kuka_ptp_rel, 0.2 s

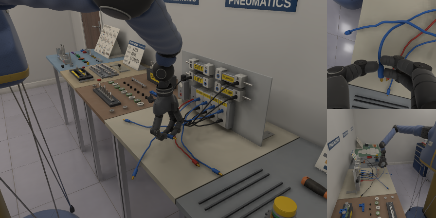R joints 93 73 -121 118 -65 -15 121, 543 -504 103, 2 -4 -100, 98 20 1, 5, tips 0 -17 159, 15 6 160, -15 15 161. Torso joints 874. Base. Camera 41 -1212 639, 51 74 -43, 82 -58 -3

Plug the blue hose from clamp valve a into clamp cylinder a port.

PTP_REL {A1 0.74, A2 -1.91, A3 1.02, A4 1.02, A5 -1.36, A6 0.47, A7 -4.76}
GRIP(0.0)
SET_thumb({thumb_x 0.0, thumb_y -0.9, thumb_z 0.5})
